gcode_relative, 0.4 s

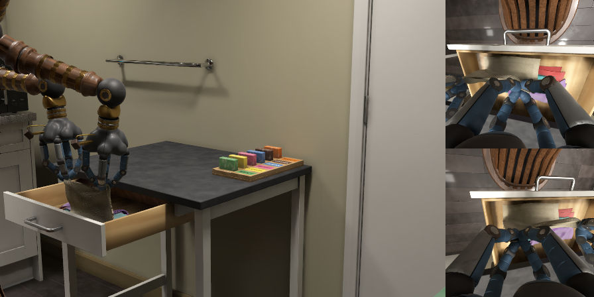R 332 -150 871, 0 21 -98, 70 70 15, 3, tips 0 -13 176, 8 -2 173, -1 9 173, -14 4 176. L 325 16 873, 0 -21 -98, -71 69 -15, 6, tips 0 16 177, 9 1 174, 0 -10 174, -13 -3 176. Base. Camera -722 -1537 1327, 74 64 -20, 65 -76 0

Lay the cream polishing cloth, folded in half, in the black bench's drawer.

T1 G91 G1 X20.8 Y0.7 Z-18.6 A-0.1 B-0.9 C-0.4 S0.0
T2 G91 G1 X24.2 Y0.8 Z-19.6 A0.2 B-1.1 C-0.1 S0.0
T2 M100 (thumb) 0.0 -1.0 -0.7
